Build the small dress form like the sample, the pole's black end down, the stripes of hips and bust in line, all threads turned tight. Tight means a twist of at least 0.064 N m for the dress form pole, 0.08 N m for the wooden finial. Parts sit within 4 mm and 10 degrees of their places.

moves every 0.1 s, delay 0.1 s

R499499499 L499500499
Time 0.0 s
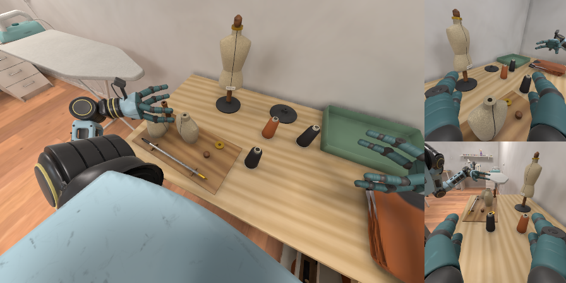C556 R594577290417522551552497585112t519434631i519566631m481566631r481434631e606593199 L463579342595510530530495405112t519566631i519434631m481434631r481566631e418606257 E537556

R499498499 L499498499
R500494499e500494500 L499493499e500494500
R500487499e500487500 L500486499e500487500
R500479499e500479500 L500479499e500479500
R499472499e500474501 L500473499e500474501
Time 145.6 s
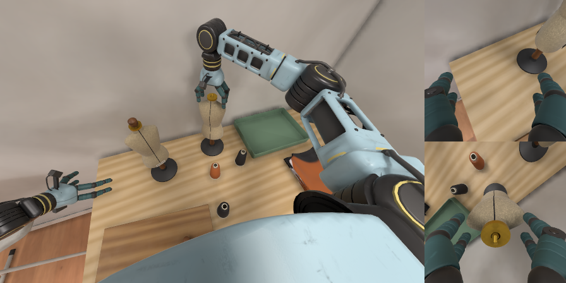C555 R500595368501600501407500536100t519440632i519556633m481556632r481444632e561553323 L384636295514571569598500481112t519573627i519427627m481427627r481573627e377540205 E481555

Rt500496499i500507499m500507499r500492499
R501499499i500505499m500505499r500495499
R501492499t500511499i500490499m500490499r500510499
R501479499t500512500i500489500m500489500r500511500
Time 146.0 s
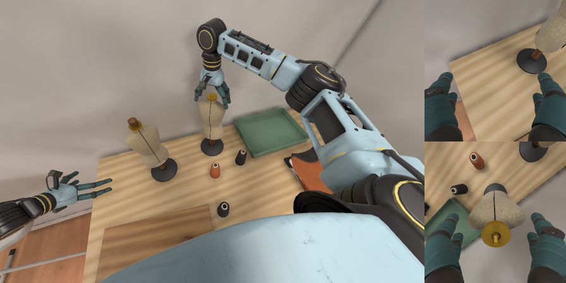C555 R500594368501600501407500536110t519437631i519563632m481563632r481437632e561552323 L384636295514571570598500481112t519573627i519427627m481427627r481573627e377540205 E481555

R498469490500500501500t500511499i500489499m500489499r500510499
R493466474501500502500t500511500i500490499m500490499r500509499
R487474455501501503500t500512500i500489500m500489500r500510500
R483487441502501503500t500512500i500488500m500488500r500511500e512501499
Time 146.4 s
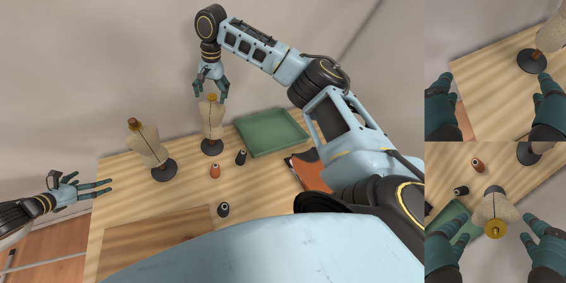C555 R499586363499600501407499536083t519451631i519550631m481550631r481449631e561550323 L384636295514571570598500481112t519573627i519427627m481427627r481573627e377540205 E481555

R481501434501501503500t500512500i500488500m500488500r500511500e511505499
R481515432t500512500i500488500m500489500r500511500
R482527433500500502500t500512500i500488500m500488500r500511500
R483535436t500511500i500488500m500488500r500511500
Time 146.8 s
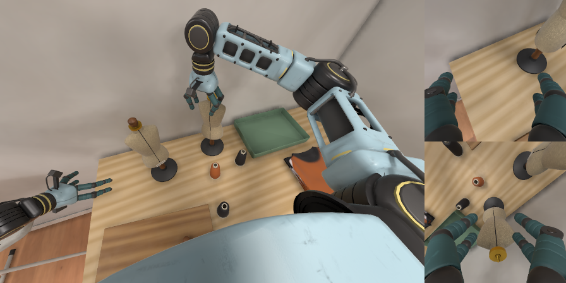C555 R492586344497600504407496537054t519467631i519536631m481536631r481462631e565551323 L384636295514571570598500481112t519573627i519427627m481427627r481573627e377540205 E481555

R485540438499500501500t500505500i500489500m500489500r500512500
R486542439t500504500i500495500m500495500r500505500
R487544439i500496500m500496500r500506500
R487545439t500504499i500496499m500495499r500504499
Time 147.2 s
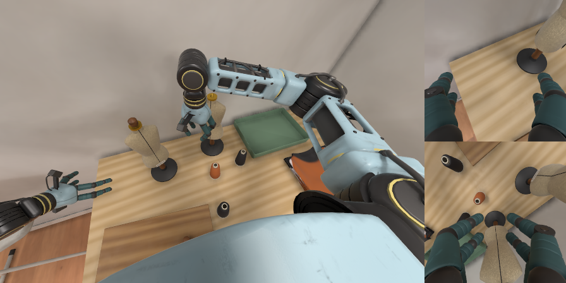C555 R487600322496600504407495537034t519475631i519526631m481526631r481472632e564559322 L384636295514571570598500481112t519573627i519427627m481427627r481573627e377540205 E481555

R488545440t500507498i500489497m500489497r500511497
R489545440499500500500t500499500i500499500m500499500r500502500e480523497
R489545441t500498501m500503501e477523496
R490545441498500500500m500505501r500497501
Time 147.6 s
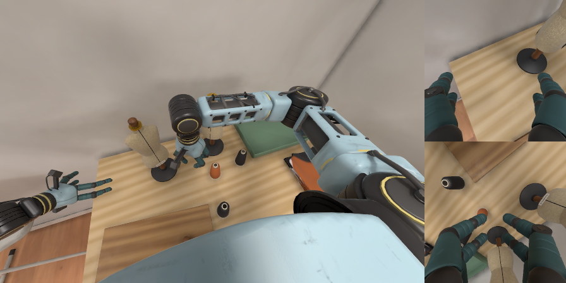C555 R483615303497600504407496537028t519477631i519521631m481521631r481478631e558566321 L384636295514571570598500481112t519573627i519427627m481427627r481573627e377540205 E481555

R490545441
R491545441498499499500
R492545441i500501500
R493546441
